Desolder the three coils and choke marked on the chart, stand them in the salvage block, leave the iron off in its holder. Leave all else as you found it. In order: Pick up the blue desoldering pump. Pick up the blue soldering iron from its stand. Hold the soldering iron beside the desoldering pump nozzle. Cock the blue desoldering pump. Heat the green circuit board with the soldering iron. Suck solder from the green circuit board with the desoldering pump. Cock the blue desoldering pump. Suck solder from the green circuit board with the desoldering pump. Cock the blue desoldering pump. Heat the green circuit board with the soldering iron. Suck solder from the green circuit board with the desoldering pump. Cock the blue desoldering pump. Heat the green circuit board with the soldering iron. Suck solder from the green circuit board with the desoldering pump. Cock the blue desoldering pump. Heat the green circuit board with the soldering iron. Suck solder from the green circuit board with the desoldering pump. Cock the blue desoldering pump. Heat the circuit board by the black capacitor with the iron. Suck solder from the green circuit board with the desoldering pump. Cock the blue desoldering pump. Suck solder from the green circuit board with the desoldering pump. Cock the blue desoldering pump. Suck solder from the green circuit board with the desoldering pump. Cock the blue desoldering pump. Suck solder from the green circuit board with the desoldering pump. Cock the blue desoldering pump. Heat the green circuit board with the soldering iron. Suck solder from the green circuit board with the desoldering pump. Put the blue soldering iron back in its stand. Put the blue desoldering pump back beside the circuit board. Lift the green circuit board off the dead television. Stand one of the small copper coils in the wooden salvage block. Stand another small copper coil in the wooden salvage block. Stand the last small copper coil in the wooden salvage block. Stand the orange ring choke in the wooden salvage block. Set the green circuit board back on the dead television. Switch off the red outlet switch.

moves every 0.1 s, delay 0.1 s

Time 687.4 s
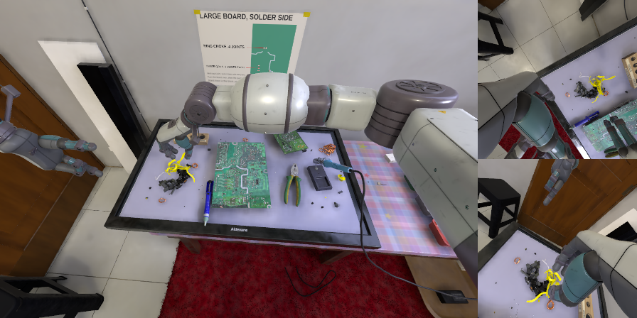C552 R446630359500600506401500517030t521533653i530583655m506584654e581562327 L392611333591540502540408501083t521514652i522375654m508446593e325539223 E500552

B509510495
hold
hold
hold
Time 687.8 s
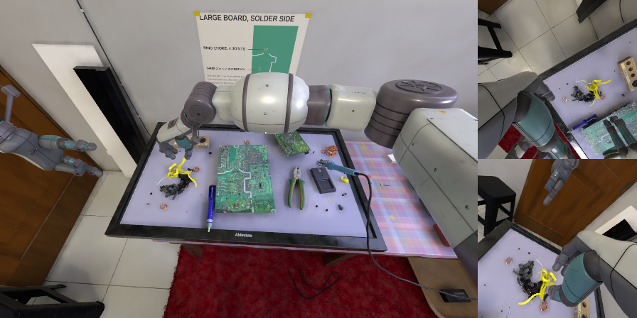C552 R446630359500600506401499517030t521533653i530583655m506584654e581562327 L392611333591540501540409501083t521514652i522375654m508446593e326539221 E500552

hold
hold
hold
hold
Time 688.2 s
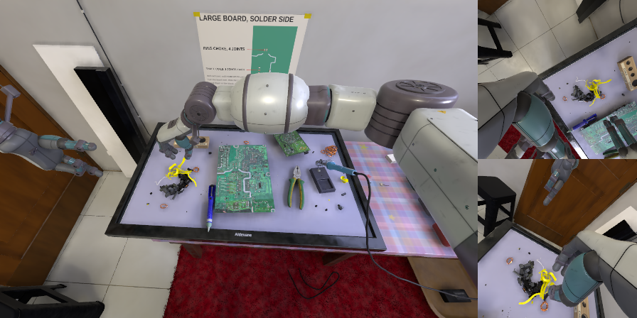C552 R445630359500600506401499517030t521533653i530583655m506584654e581562327 L392610333591540502540409501083t521514652i522375654m508446593e325539222 E500552

hold
hold
R503513506501499493500t500503500i500496500m500497500
R506526513502497485500t500505500i500495500m500495500
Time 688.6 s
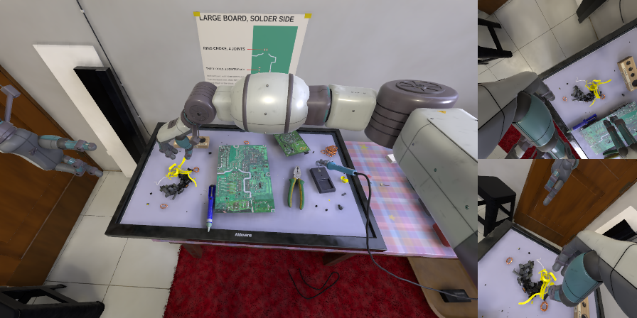C552 R446630359501600506401500517030t521533653i530583655m506583654e580562328 L392610333591540502540409501083t521514652i522375654m508446593e325539222 E500552

R508532516503496481500t500501500i500498500m500499500
R509529514503496480500t501507499i500495499m500498500
R510527511502496480500t501500500i500499500e467489507
R511524510501496480500t501500500i500499500m500499500e463489507
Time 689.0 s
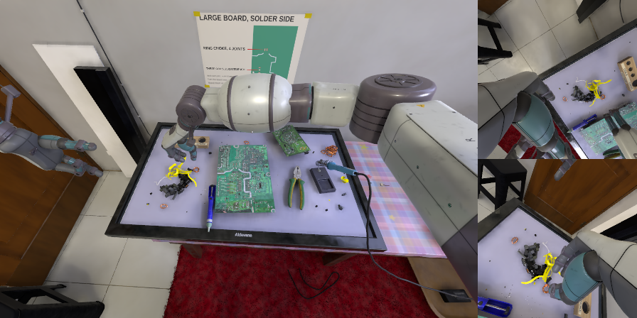C552 R451642365526596510404525512020t521538653i530578654m506580654e567559330 L392610333591540502540409501083t521514652i522375654m508446593e325539222 E500552

R511521509501496480500t501507498i500494498m500497499
R511519507500497480500t499499500i500501500m500499500
R511516505500497481500t499500500i500499500
R512514503499496481500t500504499i500497499m500498499
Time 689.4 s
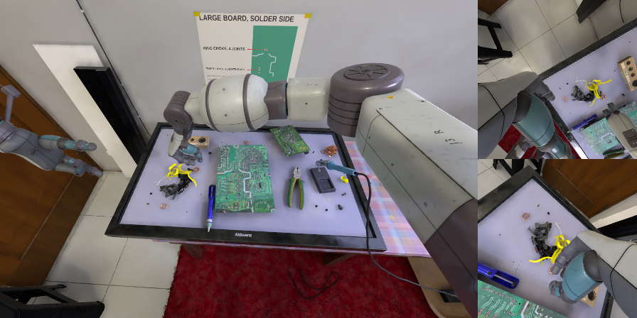C552 R456650369550586512414550508016t522540652i530576654m506578654e553557332 L392610333591540502540409501083t521514652i522375654m508446593e325539222 E500552

R512511500498496481500t501511498i499492498m500496499
R511508499497496480500t500497501i500503501m500501500
R510506497496497480500t499493502
R509504495496497481500e467513495
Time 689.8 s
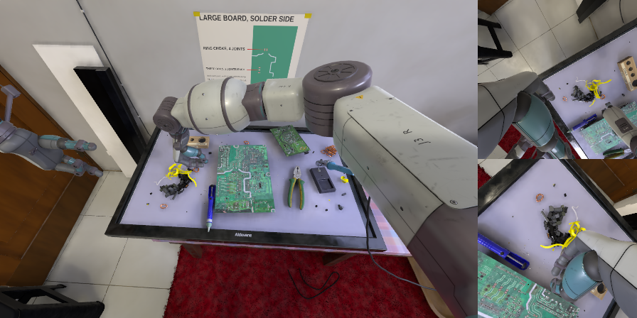C552 R462654369570570513429571502012t522542652i530574654m506577654e539557331 L392610333591541502541409501083t521514652i522375654m508446593e325539222 E500552

R509501493495497481500m500501501e473521492
R508501492495497482500i500501500e474523491
R504509494496498488500e480524491
R501518497e490529491
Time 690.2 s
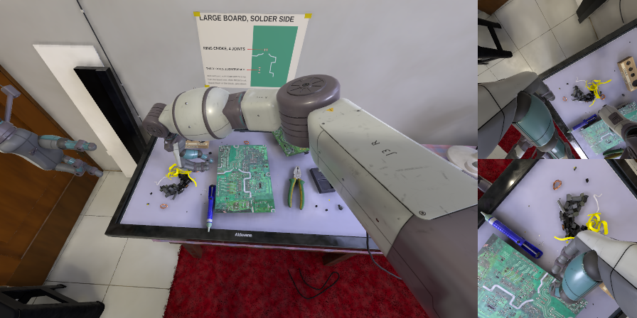C552 R466654366585551511449586494020t521538653i530578654m506579655e530565328 L392610333591541502541409501083t521514652i522375654m508446593e325539222 E500552

R500524499e496532490
R500525500e498531489
R500526499e497530489
R500524499e497528489
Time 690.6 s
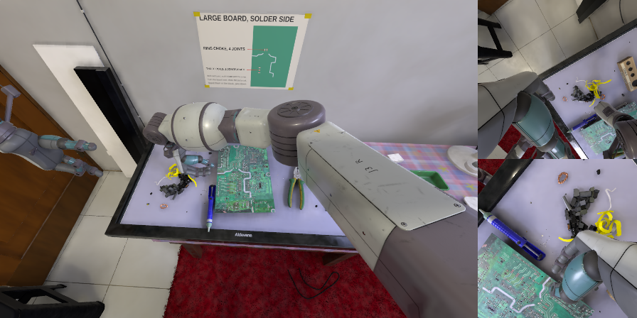C552 R466662366586550510451587493020t521538653i530578654m506579655e529575325 L392610333591541502541409501083t521514652i522375654m508446593e325539222 E500552

R500516499e498518493
R500506500
hold
hold
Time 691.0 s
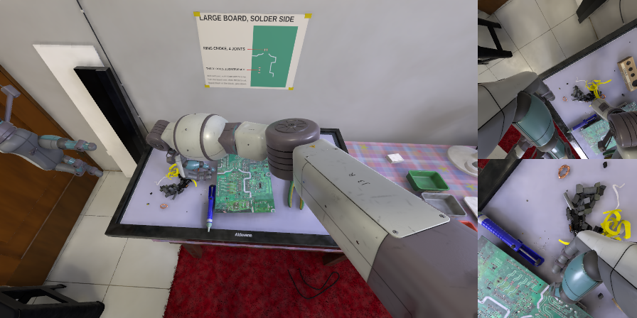C552 R466668366586550511450587493019t521538653i530578654m506577654e528582322 L392610333591540502540409501083t521514652i522375654m508446593e325539222 E500552

Rm500502500
R505502500
R512503500e512511498
R518503501500501499500m500503501e518514497
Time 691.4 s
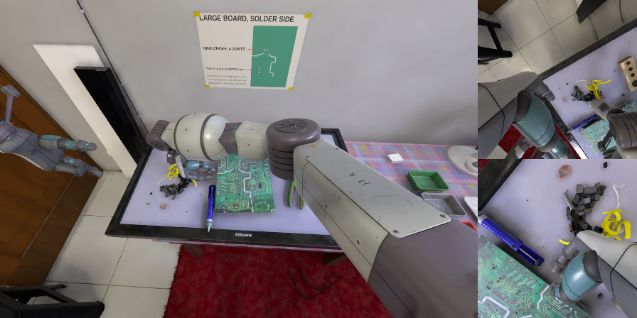C552 R467668366586550511450586494019t521538653i530578654m506577654e530583322 L392610333591540502540409501083t521514652i522375654m508446593e325539222 E500552

R518503500
R518503501m500504501
R516503500e512496503
R513503500m500504501e508493504
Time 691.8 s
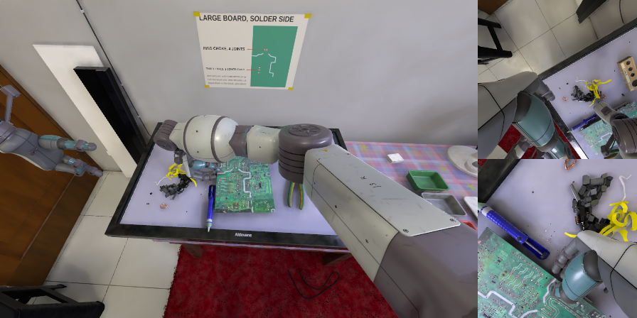C552 R473668366585551511450586494019t521538653i530578654m506576654e537585323 L392610333591540502540409501083t521514652i522375654m508446593e325539222 E500552

R508503500m500505501e503496502
R504503500
hold
Rm500505502
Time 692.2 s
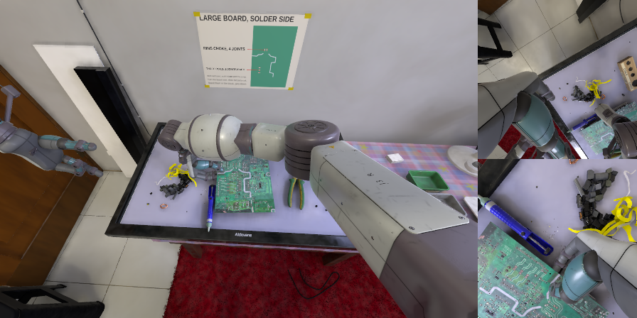C552 R475668366585551511449586494019t521538653i530578654m506577654e539584323 L392610333591540502540409501083t521514652i522375654m508446593e325539222 E500552

Rt500502500i500499500m500502501
Rt500505500i500495500m500497501
Rm500496500
Rt500504500i500495500m500496500
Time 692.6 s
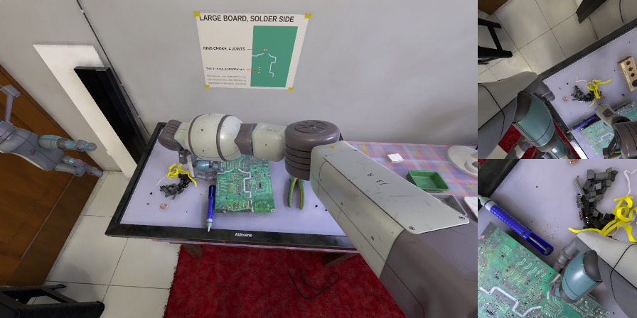C552 R476668366586551511450586494013t521541653i530575655m506575654e539584323 L392610333591540502540409501083t521514652i522375654m508446593e325539222 E500552

Rt500504500i500495500m500495500
Rt500504500i500495500m500501500
Rt500504500i500500499
Rt500504500i500501499
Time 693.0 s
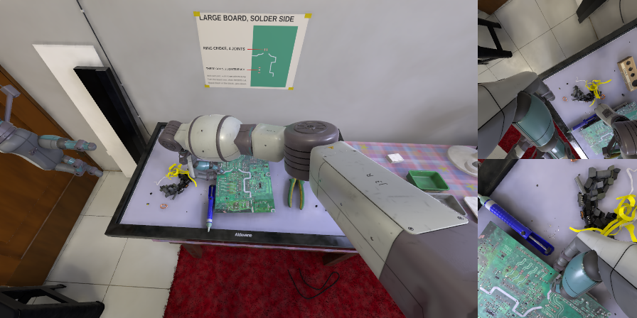C552 R476669366586550510450587494005t521546653i530571655m506571654e538584323 L392610333591540502540409501083t521514652i522375654m508446593e325539222 E500552

Rt500504500
Rt500504500
Rt501505498i499496499m500498499
Rt502515494i499489496m500495498
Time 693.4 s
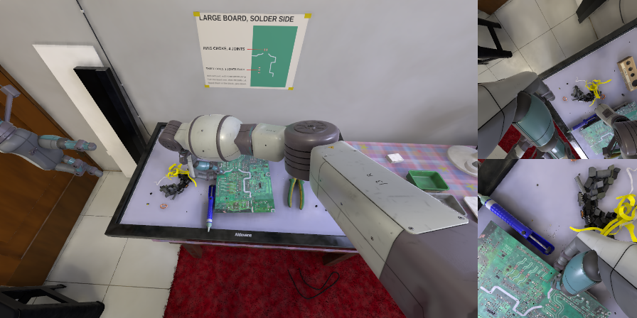C552 R476669366586550510450587494002t522550653i530573654m506572654e539584323 L392610333591540502540409501083t521514652i522375654m508446593e325539222 E500552

Rt503525489i499482493m500491496
Rt503526488i500481493m500490496
Ri500482493
hold
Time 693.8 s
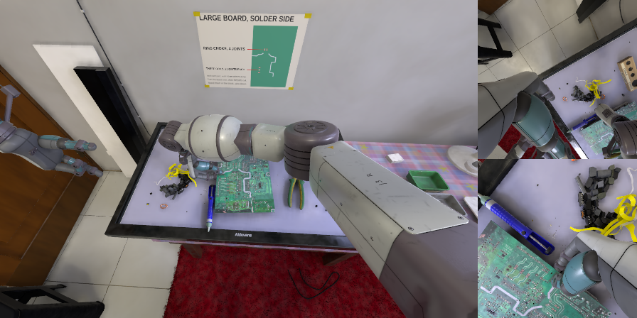C552 R476669366586550511451587494000t522553652i530570654m506571654e538584323 L392610333591540502540409501083t521514652i522375654m508446593e325539222 E500552

hold
R502492500500500504500 Lt500497501i499504500
R504484500500500508500 Lt500493501i499507500
R506477501500500511500 Lt500491501i499508500
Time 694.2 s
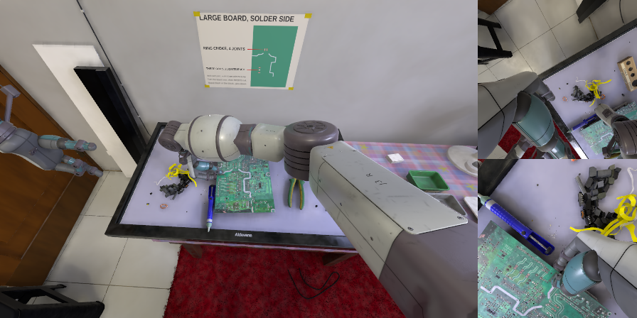C552 R476668366586551511450586494000t522553652i530570654m505571654e540584323 L392610333591540502540409501081t521513652i522377655m508446593e325539222 E500552

R507476500500500512500 Lt500490501i500507499
R508475501500501512500 Lt500490500i500508499
R510474501499501513500 Lt500489500i500509500
R511474501499500514500i499482492m501490495e542491500 Lt500490500i500510500
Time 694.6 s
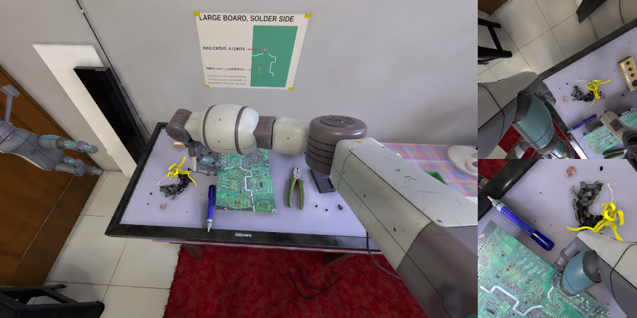C552 R479659366575565511435576494000t522553652i530570654m505571654e558581325 L392610333591540502540409501060t521498653i521390655m508446593e325539222 E500552

R514473501499500514500 Lt500490500i500510500
R516472501500501515500 Lt500489500i500510500
R517472501499501515500 Lt500490500i501510500
R519471501499500516500 Lt500490500i501511500
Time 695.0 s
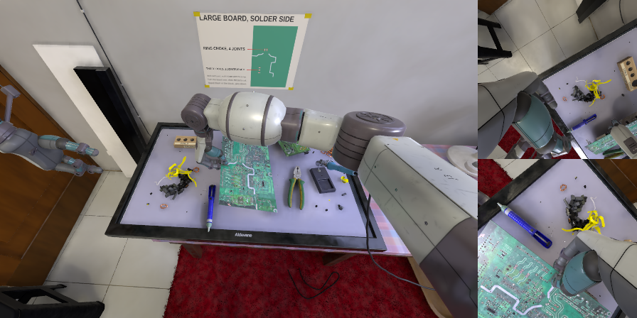C552 R484649366561579511421562494000t522553652i531570654m506570654e576578323 L392610333591540502540408501040t521485653i521403655m508446593e325539222 E500552

R521472501499500516500 Lt500490500i501511500
R524473501500501517500 Lt500490500i500505500
R526474500500501517500 L503502500t500490500i501505500
R528475501499500518500e550500478 L515515502498500499500t500501500i500503500
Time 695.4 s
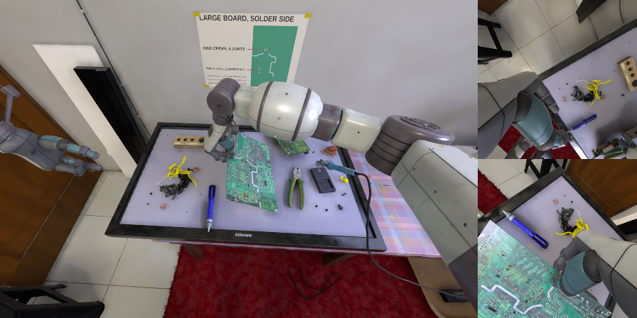C552 R491639366542590510410542494000t522553652i531570654m506570654e596579317 L392610333591540502540408501023t521473654i522414655m508446593e325539222 E500552

R529477501499500518500e549500475 L529530504496500499500t500497499i501509499m500500498
R531479502499500518500t502524489e547502472 L539538505495501498500t500498500i500502500m500500499
R532481501499500518500e545505469 L542536506496501499500t500495500m500500501
R534482501499501518500e543506467 L544532506497501499500t500499500i500498500m500500501
